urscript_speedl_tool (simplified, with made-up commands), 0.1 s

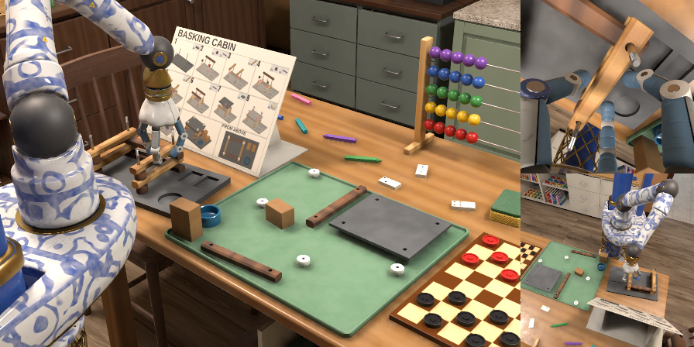R -263 754 1477, -8 100 4, 82 9 -57, 43, tips 0 -30 146, 25 15 146, -25 15 146. Base. Camera 840, -2 48 88, 100 4 0

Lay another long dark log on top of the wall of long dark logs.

speedl(in_tool([0.000, -0.004, -0.039, 0.00, 0.00, 0.00]), a=5)
rq_move(177)
set_thumb([0.000, 0.000, 0.000])
set_index([0.000, 0.000, 0.000])
set_middle([0.000, 0.000, 0.000])
set_base([0.000, 0.000, 0.00])
